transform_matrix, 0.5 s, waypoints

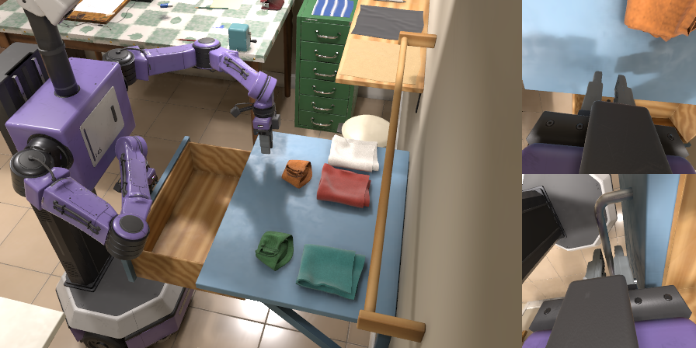R 207 -8 705, 2 0 -100, 100 -2 2, 18. L 563 178 832, 7 -10 -99, 0 -99 10, 22. Base. Camera 868 -971 1865, -20 69 -70, 97 25 -3
right matrix: 0.016 1.000 0.017 0.207 1.000 -0.016 -0.004 -0.008 -0.004 0.017 -1.000 0.705; gripper: 0.018
left matrix: 0.998 -0.004 0.068 0.563 0.003 -0.995 -0.103 0.178 0.068 0.103 -0.992 0.832; gripper: 0.022
base: 0.000 0.000 0.000

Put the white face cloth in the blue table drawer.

right matrix: 0.016 1.000 0.018 0.215 1.000 -0.016 -0.004 -0.009 -0.004 0.018 -1.000 0.804
left matrix: 0.998 -0.004 0.068 0.563 0.003 -0.995 -0.102 0.177 0.068 0.102 -0.992 0.832
